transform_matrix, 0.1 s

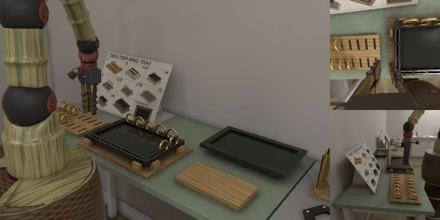R 426 315 105, 0 4 -100, 7 -100 -4, 24. Base. Camera -325 -807 635, 68 63 -37, 69 -73 2
matrix: 0.998 0.065 0.002 0.426 0.065 -0.997 0.039 0.315 0.005 -0.039 -0.999 0.105; gripper: 0.024
base: 0.000 0.000 0.000

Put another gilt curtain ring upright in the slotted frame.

matrix: 0.998 0.066 -0.001 0.415 0.066 -0.996 0.055 0.382 0.003 -0.055 -0.998 0.104
